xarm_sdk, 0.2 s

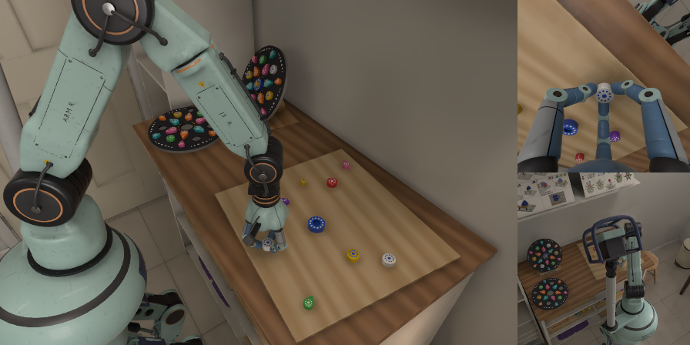R 330 -185 45, 0 0 -100, -9 100 0, 24, tips 0 -19 145, 18 10 145, -17 10 145. Base. Camera 66 -633 721, 37 66 -66, 85 -52 -5
arm.set_servo_cartesian([330.4, -184.6, 45.2, 179.8, 0.0, -175.0])
arm.set_gripper_position(141)
arm.move_thumb(0.0, -19.2, 145.4)
arm.move_index(17.9, 10.0, 145.4)
arm.move_middle(-17.1, 9.5, 145.4)
base.move(0.0, 0.0, 0.0)

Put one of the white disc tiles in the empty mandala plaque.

arm.set_servo_cartesian([329.5, -162.0, 58.2, 179.9, 0.1, -173.4])
arm.set_gripper_position(52)
arm.move_thumb(0.0, -1.6, 136.3)
arm.move_index(-6.0, -3.8, 130.4)
arm.move_middle(6.0, -4.2, 130.4)
base.move(0.0, -0.2, 0.0)
